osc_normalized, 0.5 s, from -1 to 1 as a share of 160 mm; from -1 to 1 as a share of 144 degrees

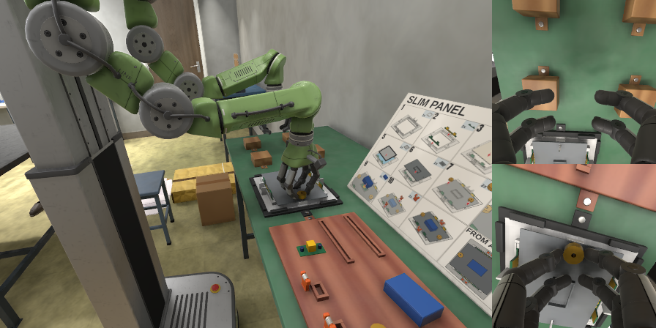R 462 -66 35, -3 9 -100, -92 -39 -1, 23, tips 19 -19 147, 18 20 147, -18 13 144, -18 -11 144. L 461 266 99, 0 0 -100, 99 13 0, 45, tips 19 30 130, 18 -30 130, -18 -30 130, -18 30 130. Base. Camera 303 -667 411, 3 91 -42, 99 -7 -8

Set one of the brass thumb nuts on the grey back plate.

[0.107, -0.033, 0.001, 0.002, -0.003, -0.432, 0.87, -0.004, 0.006, -0.001, 0.000, -0.010, -0.005, 0.000, 0.000, 0.000, 0.000, 0.000, 0.000, 0.000, 0.000, 0.000, 0.000, 0.000, 0.000, 0.29, 0.000, 0.000, 0.000, 0.000, 0.000, 0.000, 0.000, 0.000, 0.000, 0.000, 0.000, 0.000, 0.000, 0.000, 0.000]
